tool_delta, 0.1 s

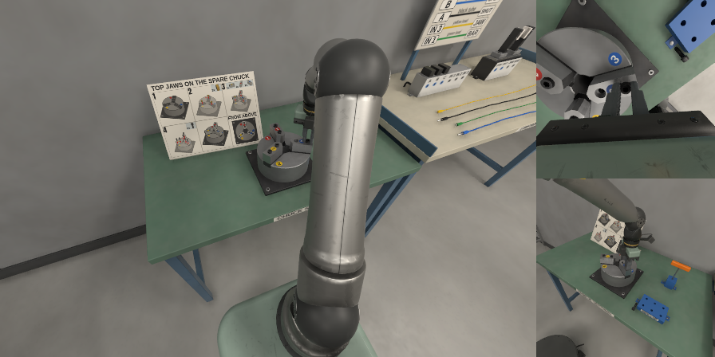R 147 531 631, 1 100 0, 94 -1 -33, 15. Camera 1486, 0 77 64, 100 0 0

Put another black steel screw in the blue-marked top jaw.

R500500500500500500485
